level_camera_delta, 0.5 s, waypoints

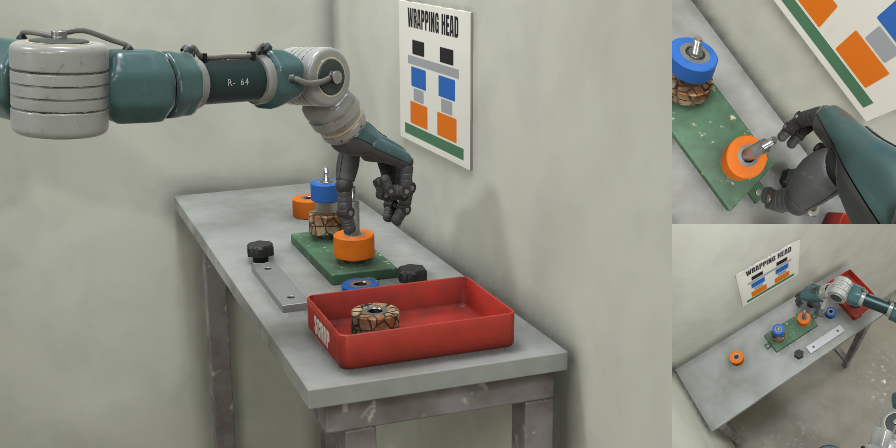R 35 374 1389, -1 100 -1, 77 1 63, 58, tips 15 10 124, 24 83 125, 6 83 126, -10 40 66, -21 39 60. Base. Camera 455, -1 26 96, 100 3 0

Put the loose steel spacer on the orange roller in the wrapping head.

R564535419500541499489t500508500i500494500m500493499r500501499l500500499 B500500500
